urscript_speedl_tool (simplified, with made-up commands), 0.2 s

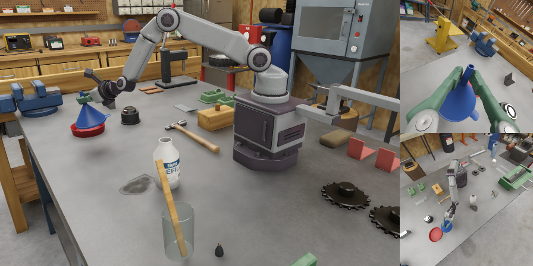R -422 325 1050, -83 35 43, 38 -19 90, 16. Camera 519, 0 40 91, 100 0 0

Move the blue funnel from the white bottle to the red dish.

speedl(in_tool([-0.012, 0.127, 0.204, 0.00, -0.08, -0.09]), a=5)
rq_move(231)
